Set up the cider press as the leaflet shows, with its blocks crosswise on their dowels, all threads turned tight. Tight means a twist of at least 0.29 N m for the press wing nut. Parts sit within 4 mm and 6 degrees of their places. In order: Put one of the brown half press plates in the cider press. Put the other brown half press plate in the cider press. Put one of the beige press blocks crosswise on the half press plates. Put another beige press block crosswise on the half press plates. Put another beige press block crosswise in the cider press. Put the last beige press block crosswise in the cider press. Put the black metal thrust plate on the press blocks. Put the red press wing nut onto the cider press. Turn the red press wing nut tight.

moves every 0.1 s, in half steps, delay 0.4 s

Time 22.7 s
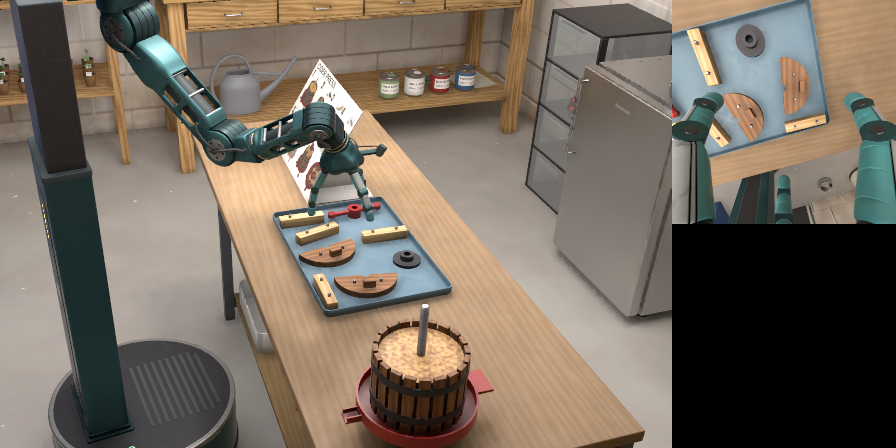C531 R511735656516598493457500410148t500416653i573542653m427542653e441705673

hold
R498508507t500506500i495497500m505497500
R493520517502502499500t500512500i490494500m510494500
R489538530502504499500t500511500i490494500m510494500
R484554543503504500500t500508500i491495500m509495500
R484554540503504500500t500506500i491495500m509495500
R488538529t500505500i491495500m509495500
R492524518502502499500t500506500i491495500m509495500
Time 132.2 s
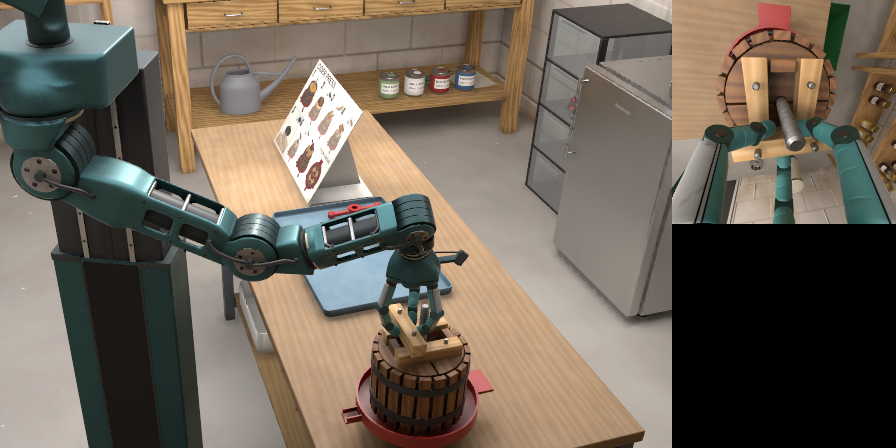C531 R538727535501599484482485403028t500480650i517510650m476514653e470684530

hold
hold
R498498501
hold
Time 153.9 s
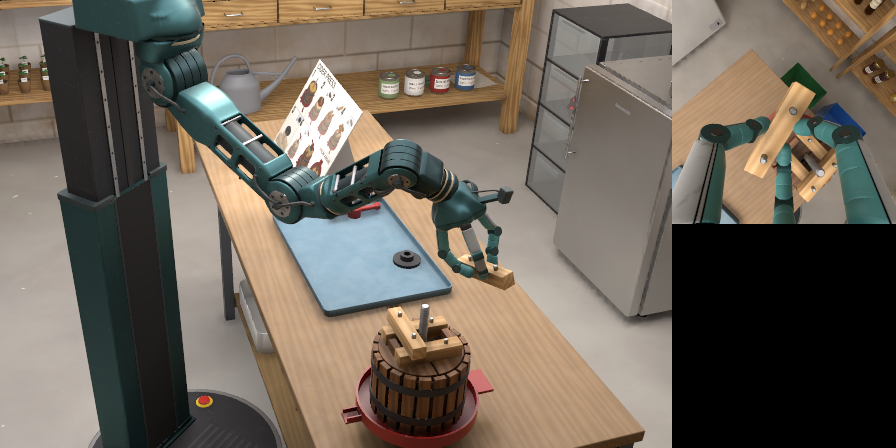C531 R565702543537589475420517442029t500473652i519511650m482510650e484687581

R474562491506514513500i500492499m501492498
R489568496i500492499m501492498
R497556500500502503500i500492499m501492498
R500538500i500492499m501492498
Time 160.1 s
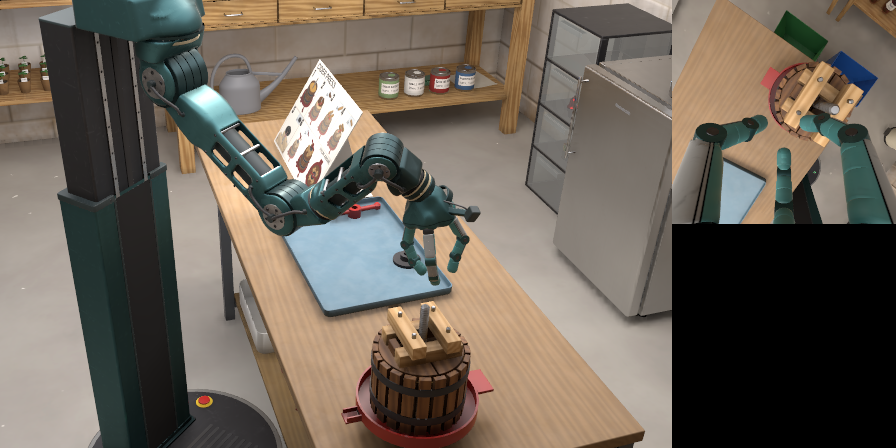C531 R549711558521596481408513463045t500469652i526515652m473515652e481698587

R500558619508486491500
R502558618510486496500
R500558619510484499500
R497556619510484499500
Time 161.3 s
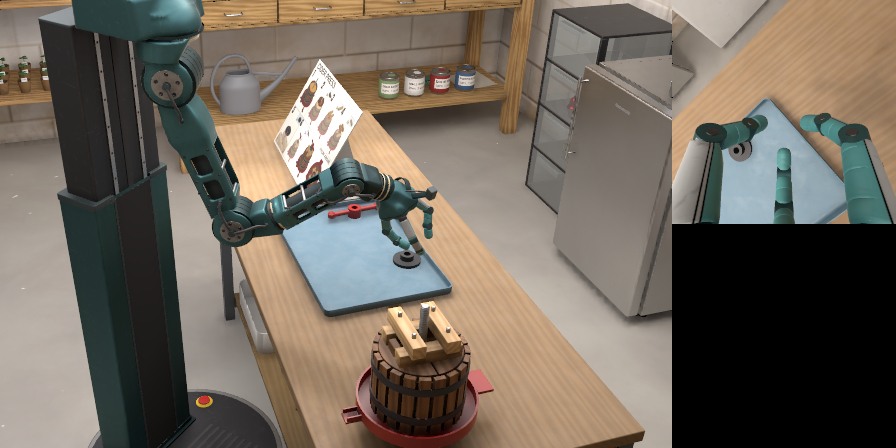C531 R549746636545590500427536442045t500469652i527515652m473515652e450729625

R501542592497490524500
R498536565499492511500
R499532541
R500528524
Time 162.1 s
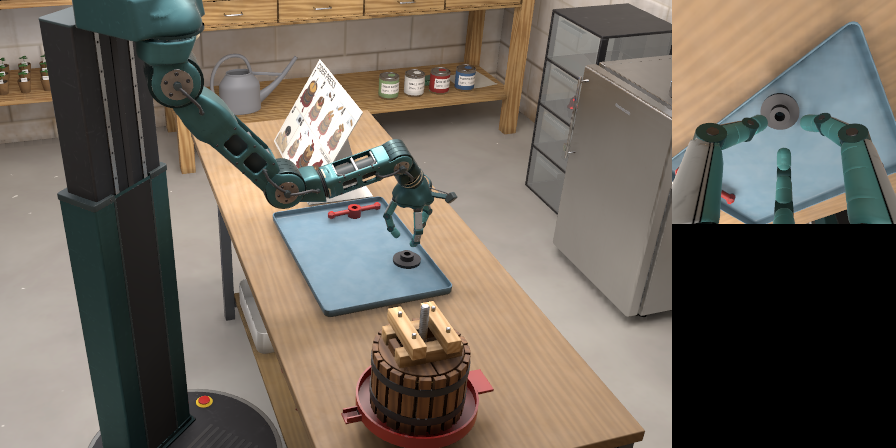C531 R549766674499600499427499431045t500469652i527515652m473515652e474715642

hold
hold
hold
R499520498
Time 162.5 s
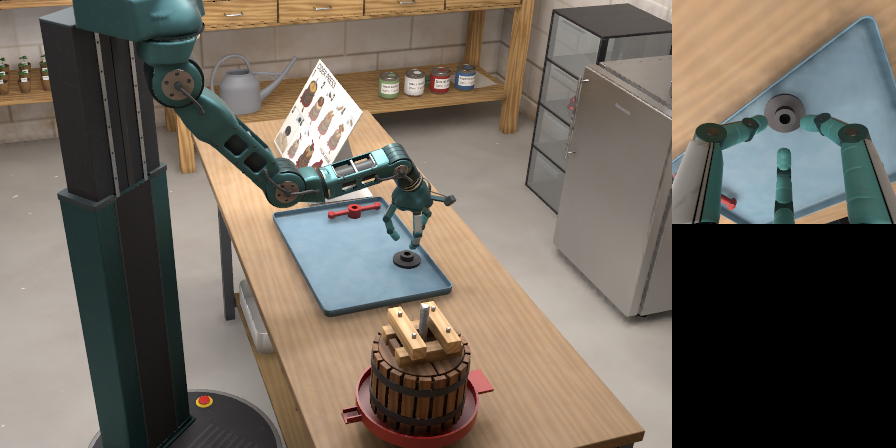C531 R550768676500600500427500431045t500469652i527515652m473515652e474715643

R497540497502502499500
R497546497
R499538498
R500528500
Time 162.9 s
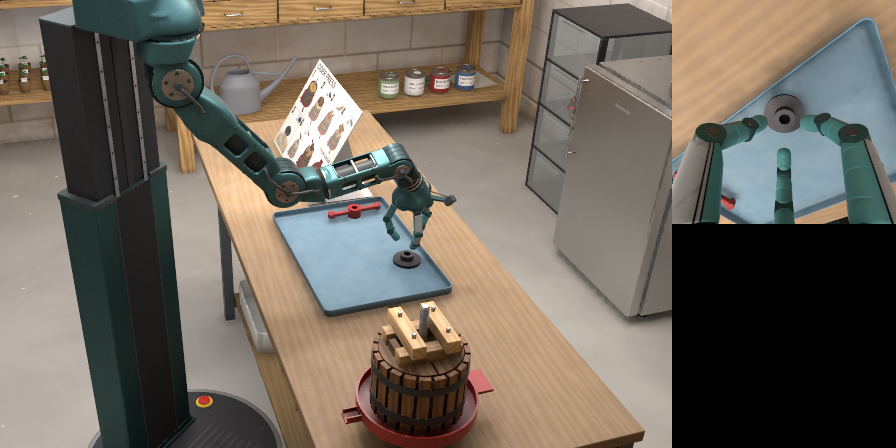C531 R550768675500600500428500431045t500469652i527515652m473515652e474714643

R500520500
R500512500
R500508500
hold
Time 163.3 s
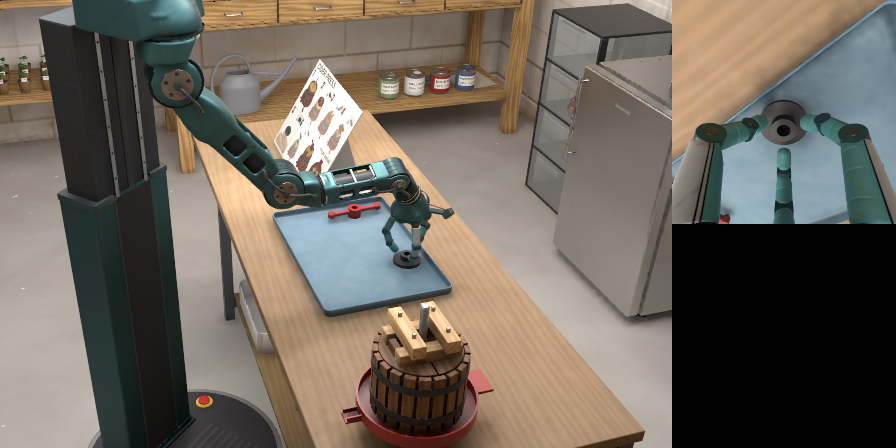C531 R549777675500600500427500431045t500469652i527515652m473515652e474715643

hold
hold
Rt500506500i495497500m505497500
Rt500511500i490494500m510494500
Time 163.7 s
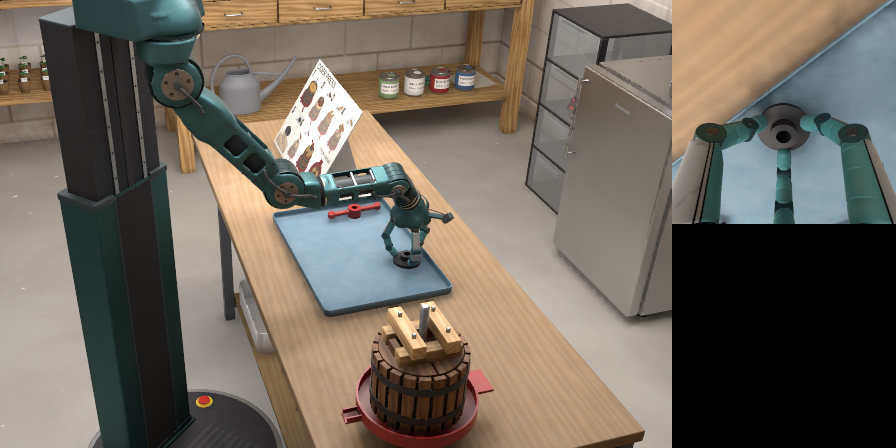C531 R550780675500600500427500431045t500469652i527515652m473515652e474715643

Rt500503499i496498499m504498499
Rt500508497i489494496m511494496
Rt500512494i484491491m517490491
Rt500515494i481489490m520489490
Rt500512495i485492492m515491492
Rt500509497i489494495m512493494
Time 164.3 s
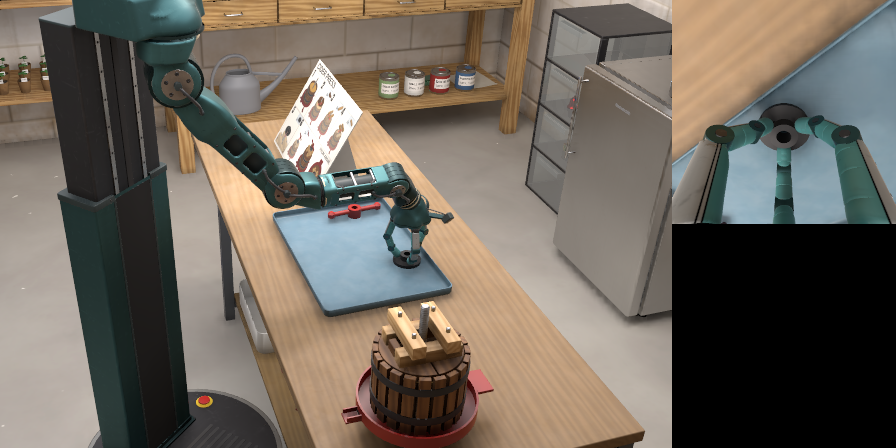C531 R549780675500600500427500431031t500476652i520512653m479512653e474715643

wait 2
Rt500509496
hold
R499490498
R499474498
R500452497
R501428492
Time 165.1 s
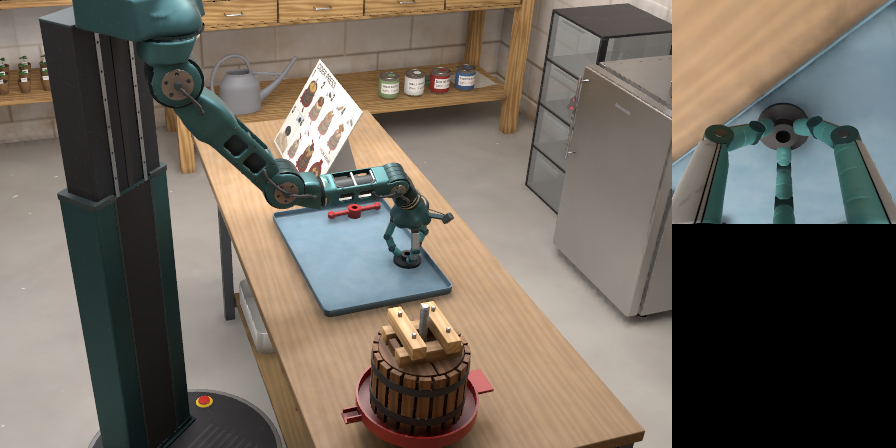C531 R549780675500600500427501431027t500478651i518511651m481511652e474715643

R498420470502504496500t500511495i487492493m514492493
R496424440504510489500t500513495i485491492m516491492
R493436419506512482500t500514494i483490491m518489491
R493444413507514475500
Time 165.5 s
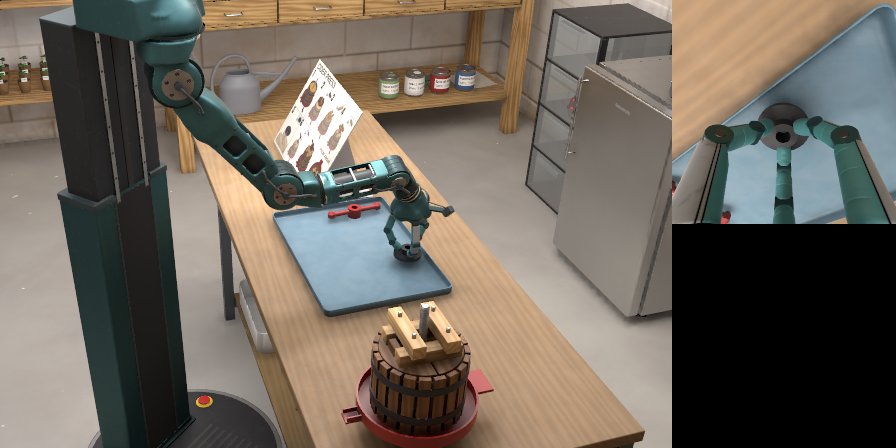C531 R549773675500600500427501431027t500478651i518511651m481511652e473715642

R492454417508514469500
R493458424505514466500m517490490
R492458427505514466500
R493456422504514468500
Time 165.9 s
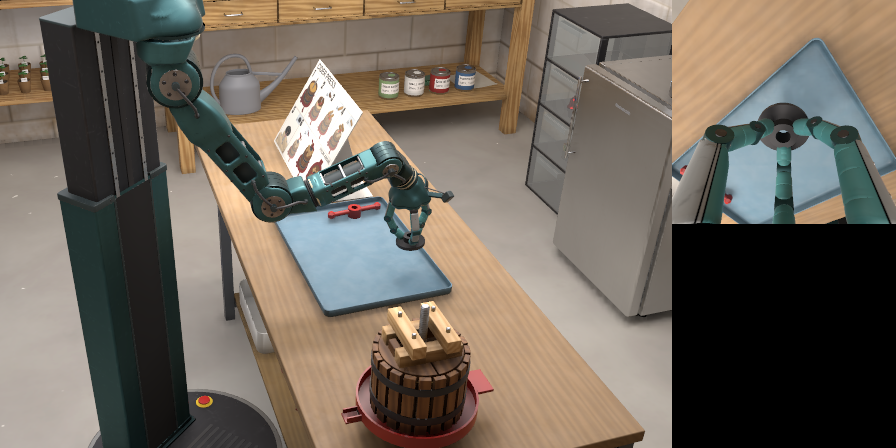C531 R549758662511599503423511437027t500478651i518510651m481511652e468720637

R492452414502516469500
R492448409499518474500
R494446407497518484500
R495446406496518493500
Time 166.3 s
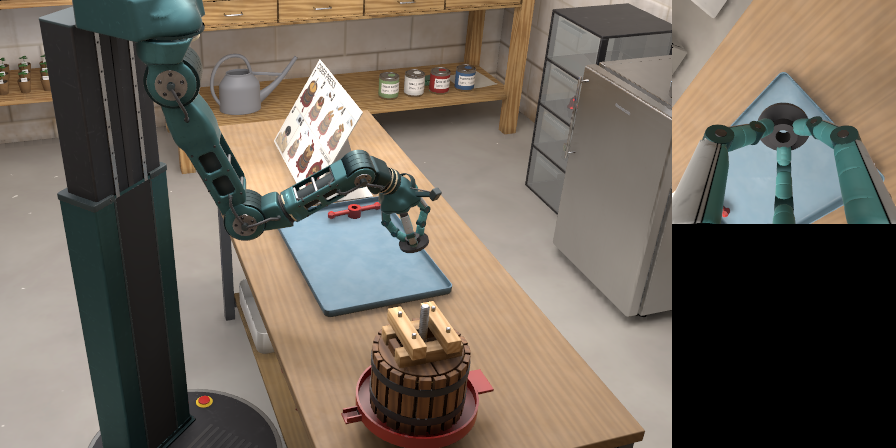C531 R548749645535593506422533446027t500478651i518510651m481511652e455727629

R495446406499518498500
R495446406498520501500
R497444405496520501500
R495444406497518503500
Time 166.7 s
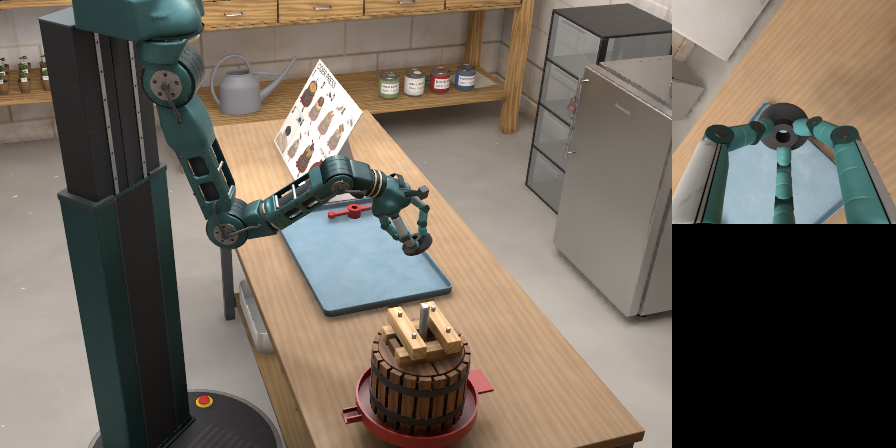C531 R547738626550586500423545456027t500478651i518510651m481511651e447730625

R495444406498518504500
R495444406498518507500
R495444406498518507500
R494444405498518504500
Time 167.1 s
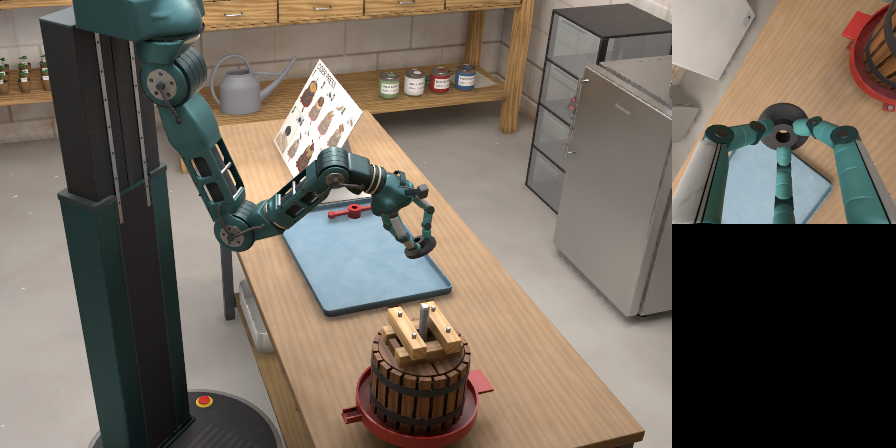C531 R546726605550586492417544466027t500478651i518510651m481511651e453728619

R494444405497518500500
R494444405496518495500
R495448415495514494500t500514493i484489491m517489490
R495454425493512492500i484489491
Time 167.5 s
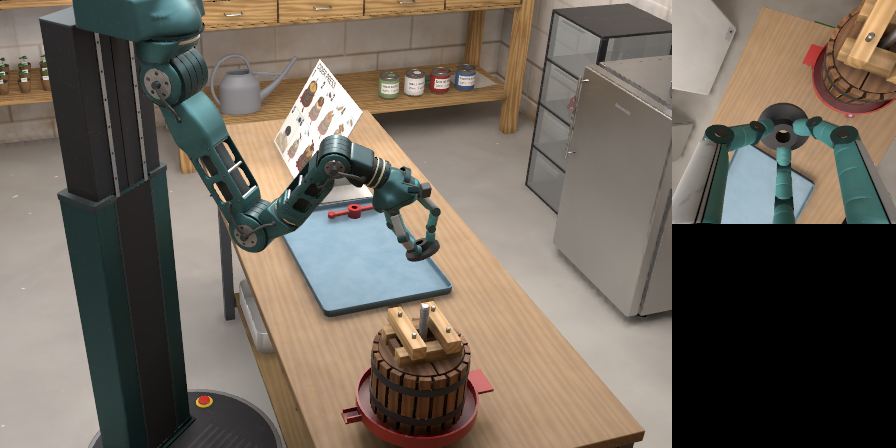C531 R544715585544588485412540477027t500478651i518510651m481511651e463722609

R497464442495510494500i484489491
R497474460496508495500i484489491
R497484479i484489491
R498492491i484489491
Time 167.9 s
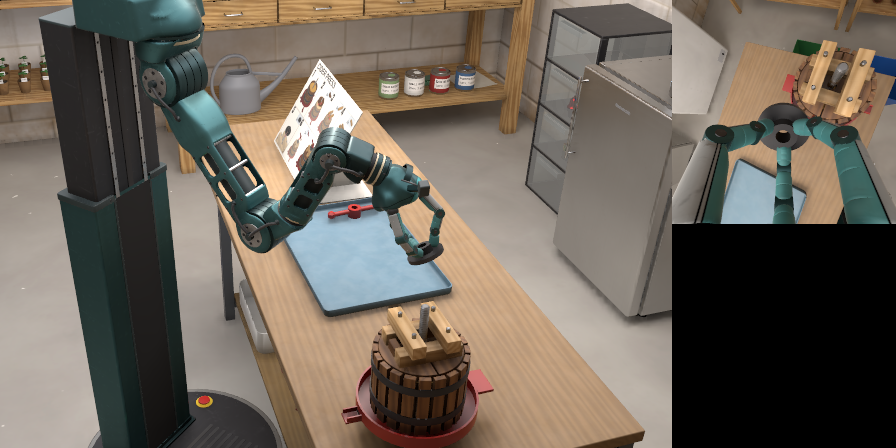C531 R543704565545587478411542486026t500478651i518510651m481511651e468715598

R499498498499500498500i484489491
Ri484489491m517489490
Ri484489491m517489490
R500498497501502502500i484489491m517489490
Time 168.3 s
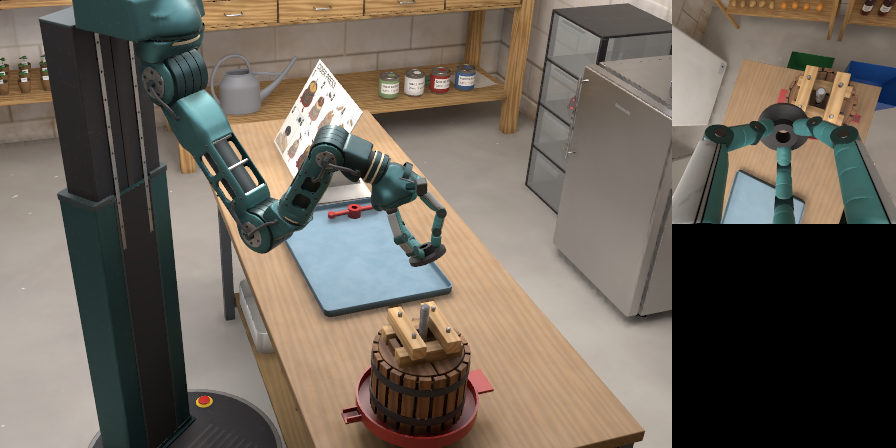C531 R543699557546585474411545489026t500478651i518510651m481511651e470712593

R499500490502504506500i484489491m517489490
R501502480508506512500i484489491m517489490
R504504470513510515500i484489491m517489490
R504506462517512520500i484489491m517489490
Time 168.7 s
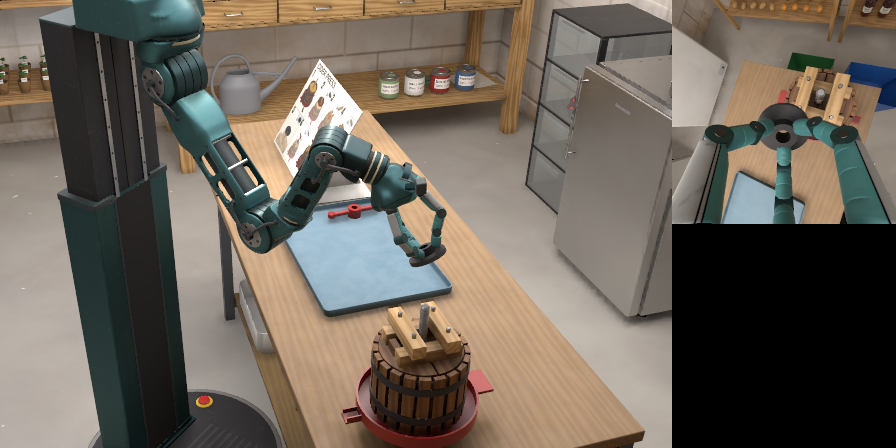C531 R543699557546585474411545489026t500478651i518510651m481511651e469712593

R503508455518514524500i484489491m517489490
R503508455519514525500i484489491m517489490
R503508455519516525500i484489491m517489490
R503508455518516524500i485489491m517489490
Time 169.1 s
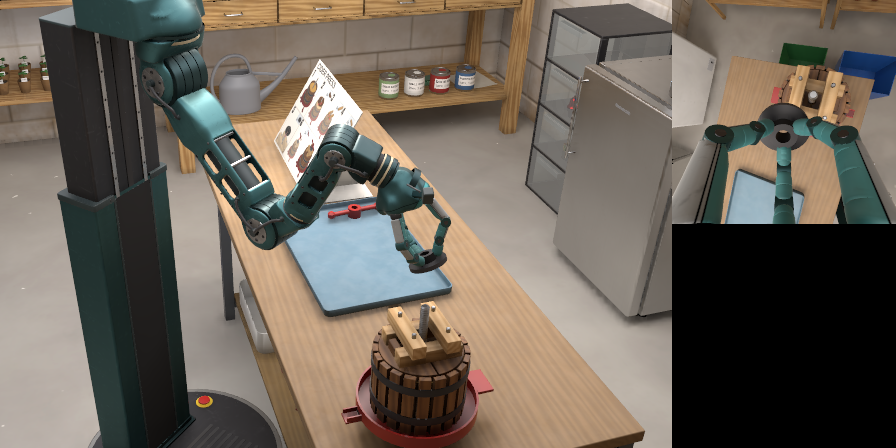C531 R543701552536590478407537497026t500478651i518510651m481511651e472708590

R503510461516514521500i485489491m516489490
R502512469512510516500i485489491m516489490
R502514477509506513500i485489491m516489491
R500512484505504509500i485489491m516489491
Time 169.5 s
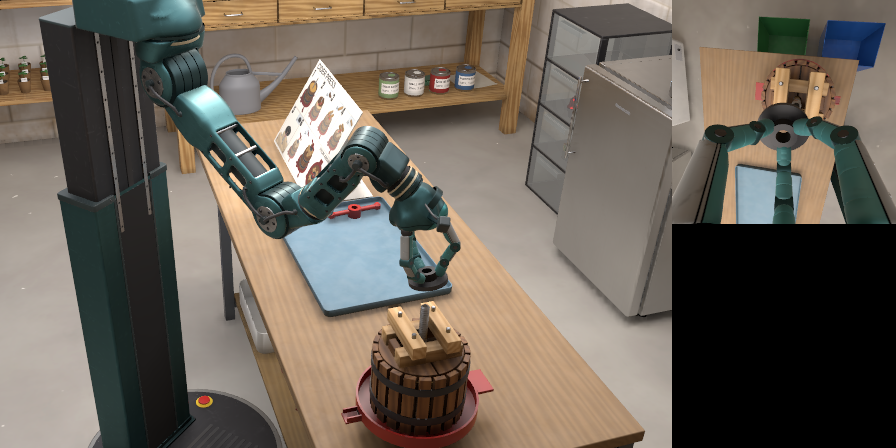C531 R543703543516598489402518512026t500478651i518510651m481511651e478696583

R499508490504504505500i485489491m516489491
R499504496i485489491m516489491
R499500498i485489491m516489491
Ri485489491m516489491
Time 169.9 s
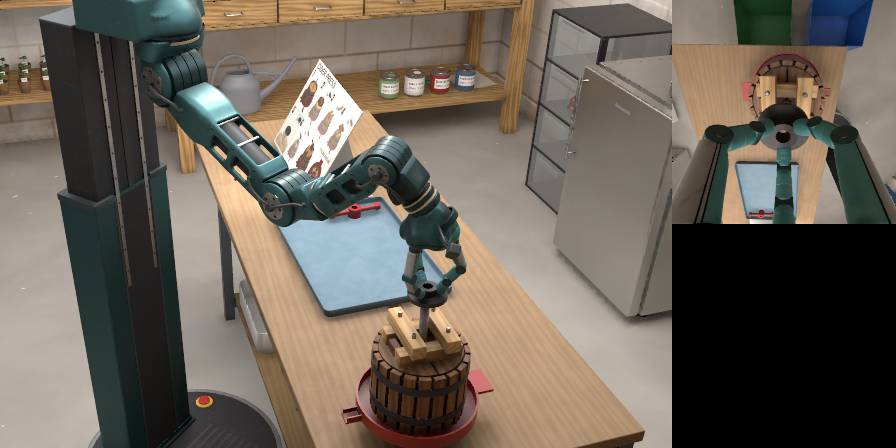C531 R544707537503600497402504520027t500478651i518510651m481511651e482687578

R500498500498500501500i485489491m516489491
Ri485489491m516489491
R501498502500500500500i485489491m516489491
Ri485488491m516489491
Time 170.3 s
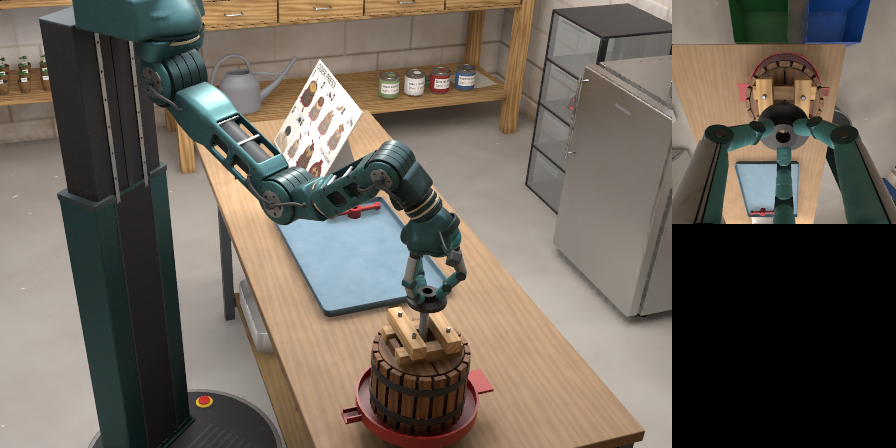C531 R543708536502600499402502521027t500478651i518510651m481511651e482685577

Ri485488491m516489491
Ri485488491m516489491
Rt500515493i485488491m516489491
Ri485488491m516489491
R498500501i485488491m516489491
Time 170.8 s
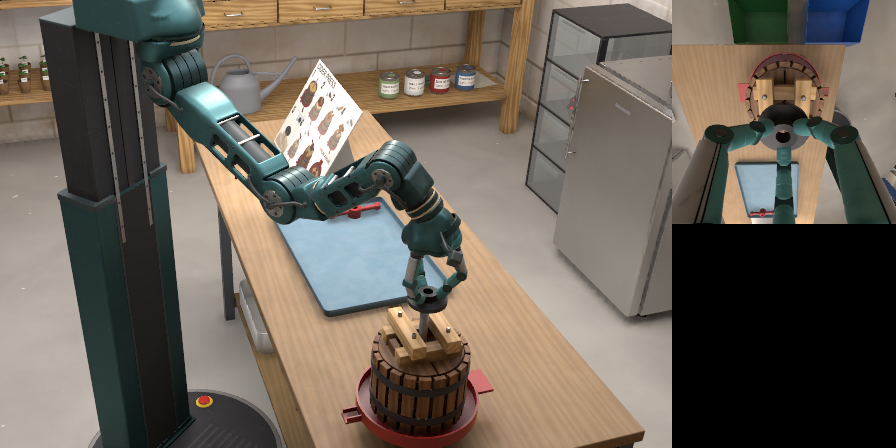C531 R544708536502600498402502521026t500478651i518510651m481511651e482685577

R497504503i485488491m516489491
R497504503i485488491m516489491
R497506503i485488491m516489491
R497508503i485488491m516489491
R498508501i485488491m516489491
R500508500i485488491m516489491
R500508500i485488491m516489491
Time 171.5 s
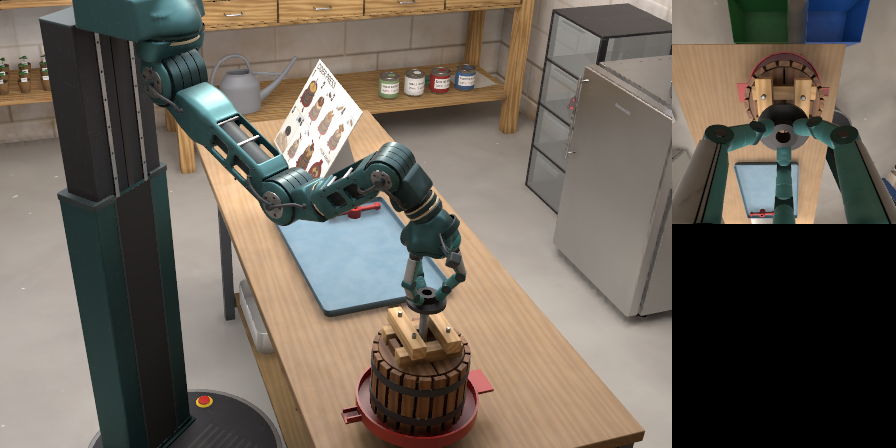C531 R543709536502600498402502521026t500478651i518510651m481511651e482686577

R500510500i485488491m516489491
R500508500i485488491m516489491
R498510501i485488491m516488491
R498510501i485488491m516488491
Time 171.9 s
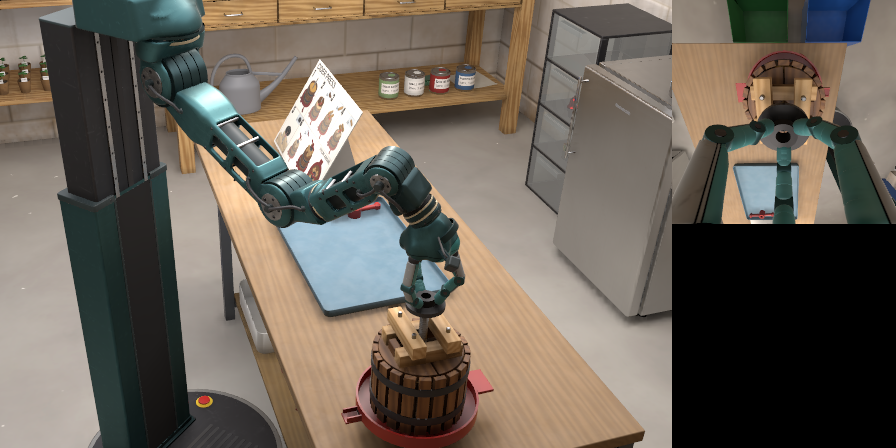C531 R543711536502600498402502521026t500478651i518510651m481511651e481687577

R498510501i485488491m516488491
R500508500i485488491m516488491
R500508500i485488491m516488491
R500508500i485488491m516488491
